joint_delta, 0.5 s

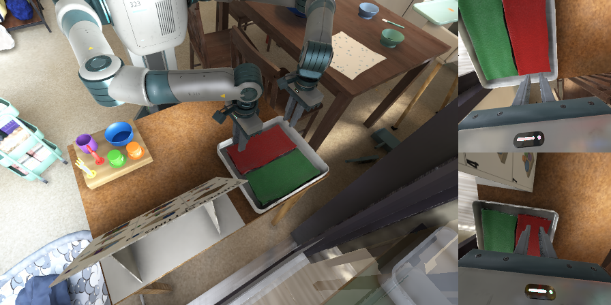R joints 94 5 -87 66 92 -94 152, 695 40 115, 1 0 -100, -100 1 -1, 22. L joints 101 37 -99 83 98 -88 -45, 696 254 116, 1 0 -100, -100 0 -1, 22. Torso joints 562. Base. Camera 1026 -227 750, -43 30 -85, 51 86 5

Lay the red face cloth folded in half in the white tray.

R566550540705580449668558 L584579532688567433616564 B500500500
